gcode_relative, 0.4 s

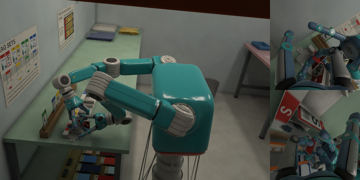R 462 55 78, -52 23 -82, -85 -3 53, 14, tips 0 -14 111, 96 0 109, 0 13 112, -96 0 108. L 467 86 71, 95 17 -26, 24 11 96, 2, tips 0 8 111, 76 0 122, 0 -7 111, -75 0 122. Base. Camera 224 1045 788, 0 -89 -46, -100 -4 8

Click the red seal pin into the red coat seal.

T1 G91 G1 X1.3 Y-39.2 Z28.3 A-0.8 B-7.3 C0.1 S12.9
T2 G91 G1 X-1.6 Y18.5 Z-1.5 A0.0 B0.0 C0.0 S0.0
